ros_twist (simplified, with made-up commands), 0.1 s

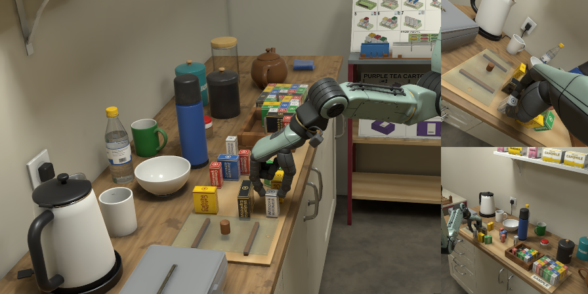R 606 223 80, 4 -1 -100, 98 -22 4, 14, tips 20 33 148, 21 78 150, 8 53 90, -13 49 79. Camera 599 1454 776, 9 -90 -42, -99 -5 -9

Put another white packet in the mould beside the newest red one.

twist: {linear: {x: 0.000, y: 0.000, z: 0.000}, angular: {x: 0.00, y: 0.00, z: 0.00}}
gripper: {position: 0.000}
thumb: {thumb_x: 0.001, thumb_y: 0.016, thumb_z: 0.000}
index: {index_x: 0.002, index_y: -0.013, index_z: 0.001}
middle: {middle_x: 0.000, middle_y: 0.000, middle_z: 0.000}
ring: {ring_x: 0.000, ring_y: 0.000, ring_z: 0.000}
